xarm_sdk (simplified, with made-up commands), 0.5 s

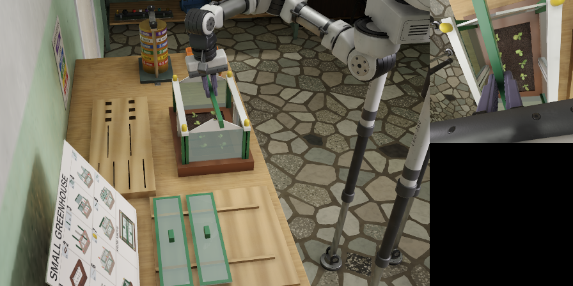R 694 -49 221, -14 -1 -99, 99 1 -14, 11. Base. Camera 906 1211 1013, -14 -78 -61, -99 17 1
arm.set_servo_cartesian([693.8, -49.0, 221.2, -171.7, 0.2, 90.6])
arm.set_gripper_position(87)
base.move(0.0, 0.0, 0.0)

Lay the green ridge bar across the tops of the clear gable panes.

arm.set_servo_cartesian([693.2, -100.6, 220.0, -170.6, 0.2, 90.4])
arm.set_gripper_position(0)
